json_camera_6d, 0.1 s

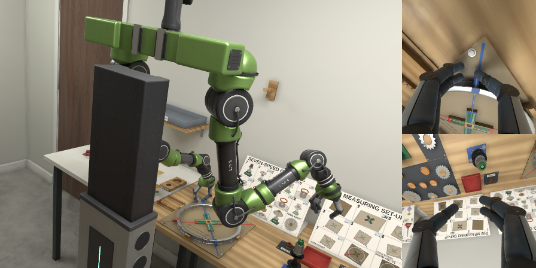R 474 298 1234, 10 82 56, -73 -32 60, 38, tips 0 -28 145, 12 27 147, -12 27 147. L -6 361 1779, -32 91 27, 93 26 25, 18, tips 0 18 145, 12 -17 147, -12 -17 147. Base. Camera 914, 16 -94 -31
{"right": {"position": [0.474, 0.298, 1.234], "rotation": [-0.675, 0.474, -0.565, -0.730, -0.322, 0.602], "gripper": 0.038, "thumb": [0.000, -0.028, 0.145], "index": [0.012, 0.027, 0.147], "middle": [-0.012, 0.027, 0.147]}, "left": {"position": [-0.006, 0.361, 1.779], "rotation": [-0.158, -0.337, 0.928, 0.933, 0.256, 0.252], "gripper": 0.018, "thumb": [0.000, 0.018, 0.145], "index": [0.012, -0.017, 0.147], "middle": [-0.012, -0.017, 0.147]}, "base": [0.000, 0.000, 0.000]}

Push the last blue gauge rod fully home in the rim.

{"right": {"position": [0.474, 0.299, 1.234], "rotation": [-0.675, 0.474, -0.565, -0.730, -0.322, 0.602], "gripper": 0.039, "thumb": [0.000, -0.028, 0.145], "index": [0.012, 0.027, 0.147], "middle": [-0.012, 0.027, 0.147]}, "left": {"position": [-0.005, 0.356, 1.782], "rotation": [-0.157, -0.337, 0.928, 0.934, 0.256, 0.251], "gripper": 0.017, "thumb": [0.000, 0.018, 0.145], "index": [0.012, -0.016, 0.147], "middle": [-0.012, -0.017, 0.146]}, "base": [0.000, 0.000, -0.001]}
